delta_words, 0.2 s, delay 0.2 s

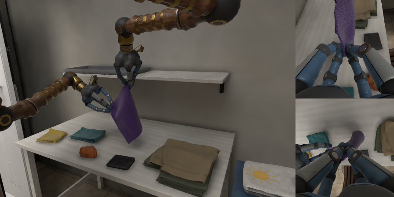R -98 174 1004, -1 92 40, 13 40 -91, 1, tips 0 -7 182, 9 2 183, 2 13 183, -12 0 181. L -222 317 1041, 79 56 -26, 7 -50 -86, 2, tips 0 12 181, 14 -4 181, 2 -10 182, -12 4 182. Base. Camera 545, -1 25 97, 100 3 0

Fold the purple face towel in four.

R right 7 down 10 near 6 cw 10 tipleft 2 close 1t500524487i468499481m497469480r528500482 L left 9 up 6 away 3 tipaway 4 ccw 1 tipleft 5 close 2t500481488i471504482m498530482r529496481 B500500500
